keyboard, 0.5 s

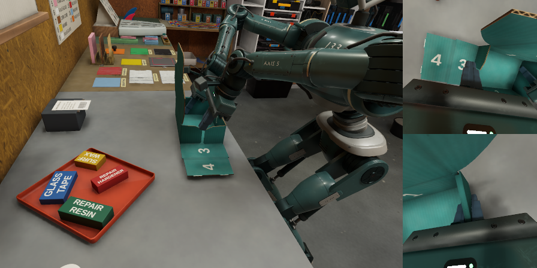R -23 436 843, -50 86 -11, -13 5 99, 9. L 37 353 592, -38 92 10, -19 -18 97, 0. Base. Camera 460, 5 54 84, 100 -9 0

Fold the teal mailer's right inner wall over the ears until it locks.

R> w2 k5 l1 x2 L> a1 f47 s110 i13 e10 l7 z2
